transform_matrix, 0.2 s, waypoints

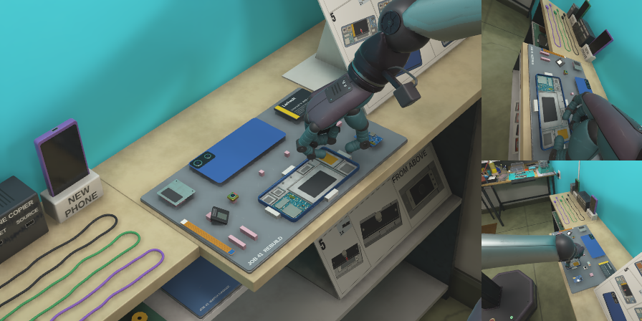R 579 -140 36, 1 -9 -100, 53 84 -7, 17, tips 17 24 106, 17 68 107, 7 43 73, -10 41 65, -22 39 59. Camera -85 541 834, 61 -46 -64, -64 -76 -6
matrix: -0.848 0.531 0.008 0.579 0.528 0.844 -0.093 -0.140 -0.056 -0.074 -0.996 0.036; gripper: 0.017; thumb: 0.017 0.024 0.106; index: 0.017 0.068 0.107; middle: 0.007 0.043 0.073; ring: -0.010 0.041 0.065; little: -0.022 0.039 0.059

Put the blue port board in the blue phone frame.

matrix: -0.648 0.761 0.006 0.583 0.760 0.647 -0.062 -0.172 -0.052 -0.036 -0.998 0.036; gripper: 0.013; thumb: 0.017 0.026 0.106; index: 0.017 0.067 0.107; middle: 0.006 0.043 0.074; ring: -0.010 0.041 0.067; little: -0.021 0.039 0.059
